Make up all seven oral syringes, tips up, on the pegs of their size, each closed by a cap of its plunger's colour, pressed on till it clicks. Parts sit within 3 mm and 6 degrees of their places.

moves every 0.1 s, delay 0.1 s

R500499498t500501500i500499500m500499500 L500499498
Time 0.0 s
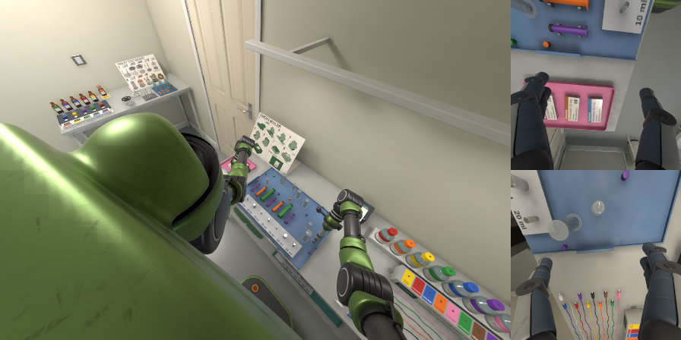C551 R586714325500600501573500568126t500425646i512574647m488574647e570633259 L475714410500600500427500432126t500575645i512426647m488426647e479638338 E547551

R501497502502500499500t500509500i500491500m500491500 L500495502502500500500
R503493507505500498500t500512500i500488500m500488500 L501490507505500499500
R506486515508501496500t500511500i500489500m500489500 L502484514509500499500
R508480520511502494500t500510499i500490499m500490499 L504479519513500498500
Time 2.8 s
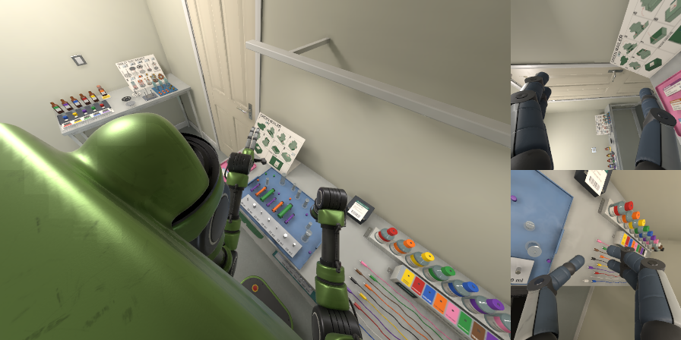C551 R584675320564577496574437477032t500475645i512524647m488524647e552650238 L499636401523510597491599492126t500575645i512426647m488426647e472658277 E547551

L500473481507499493500
L500486489504500496500
hold
hold
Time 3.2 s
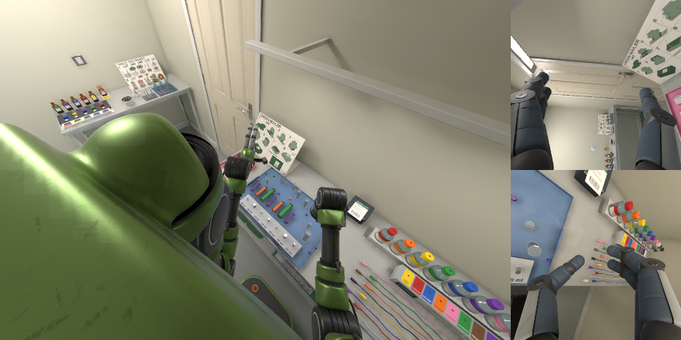C551 R584675321564577496574437477032t500475645i512524647m488524647e552650238 L499628395522501597500600499126t500575645i512426647m488426647e470657271 E547551

hold
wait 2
L500498497
R500499497 L500498496
hold
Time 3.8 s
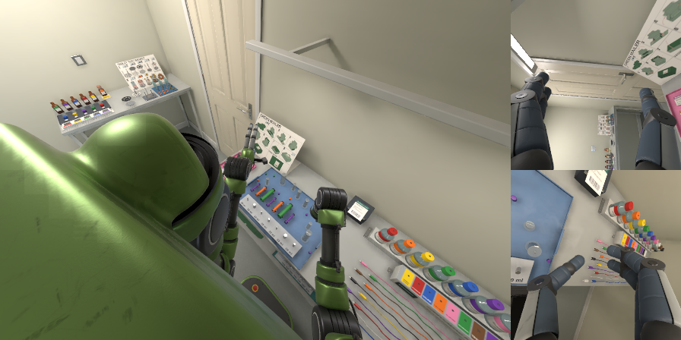C551 R584675321564577496574437477032t500475645i512524647m488524647e552650238 L499628395523500597500600500126t500575645i512426647m488426647e470657270 E547551

hold
R500499498
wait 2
B500501500
B500505500
L499499499 B499511500
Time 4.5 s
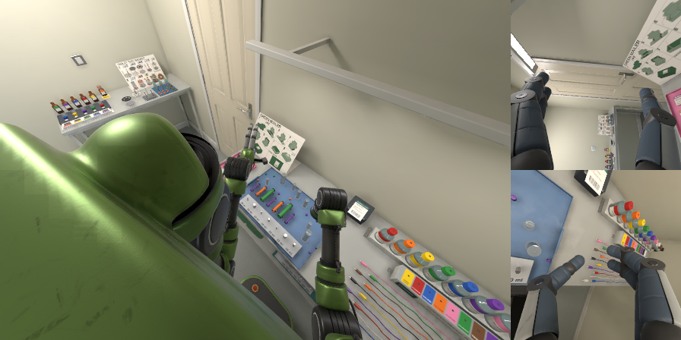C551 R584675320564577496574437477032t500475645i512524647m488524647e552650238 L499627395523500597500600500126t500575645i512426647m488426647e470657270 E547551

B498517500
B498523500
B498528500
B498534500
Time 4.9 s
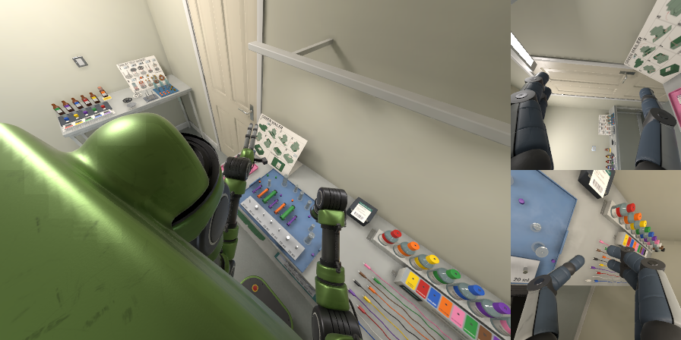C551 R584675321564577496574437477032t500475645i512524647m488524647e551650238 L498627395523500597500600500126t500575645i512426647m488426647e469657271 E547551

B497538500
B496543499
B496547499
B496551500
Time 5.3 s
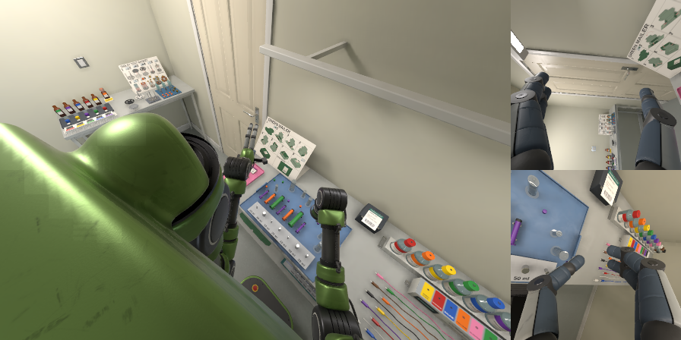C551 R584675320564577496574437477032t500475645i512524647m488524647e552650238 L499627395523500597500600500126t500575645i512426647m488426647e470657270 E547551

B496555500
B495558500
B495561500
B495563500
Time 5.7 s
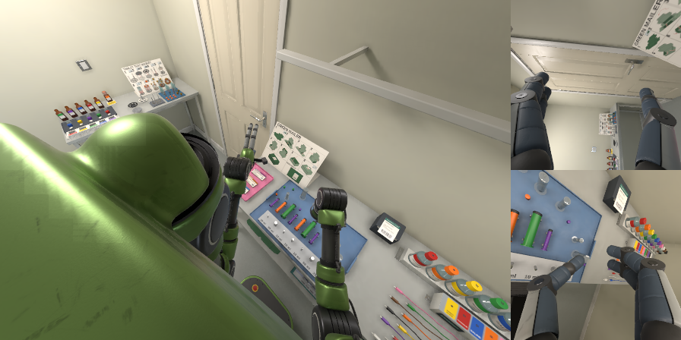C551 R584675320564577496574437477032t500475645i512524647m488524647e552650238 L499627395523500597500600500126t500575645i512426647m488426647e470657271 E547551

B495565499
B495566499
B495567500
B495567500
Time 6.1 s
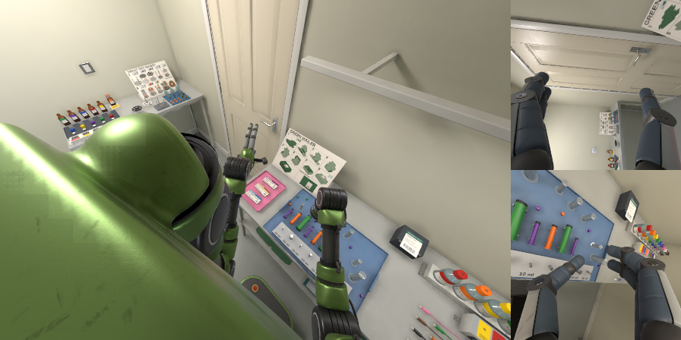C551 R584675320564577496574437477032t500475645i512524647m488524647e552650238 L499627395523500597500600500126t500575645i512426647m488426647e470657270 E547551

B495567500
B495566500
B495564500
B495562499
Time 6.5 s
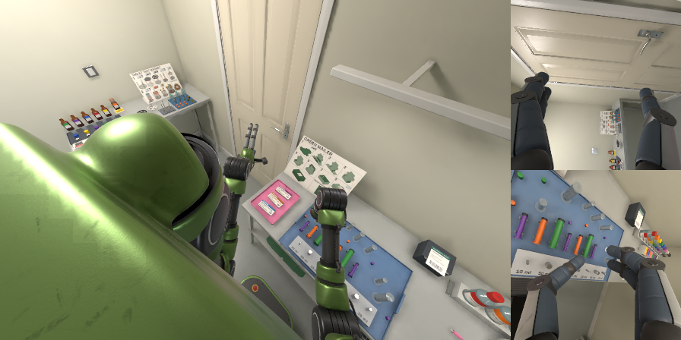C551 R585675320564577496574437477032t500475645i512524647m488524647e552650237 L499628395523500597500600500126t500575645i512426647m488426647e470657270 E547551

B495560499
B495557500
B495554500
B496551500
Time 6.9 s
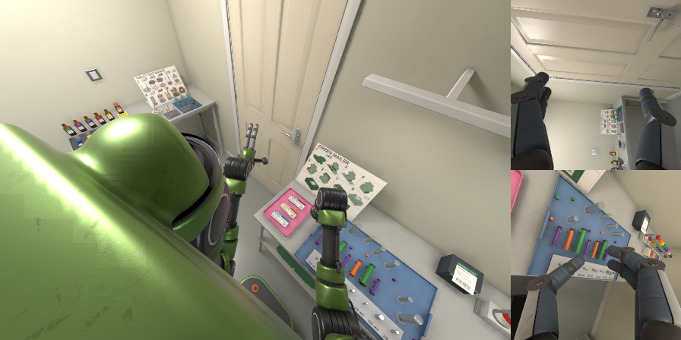C551 R585675320564577496574437477032t500475645i512524647m488524647e553650237 L499628395523500597500600500126t500575645i512426647m488426647e471657270 E547551

B496547500
B497542500
B497537499
B498532499
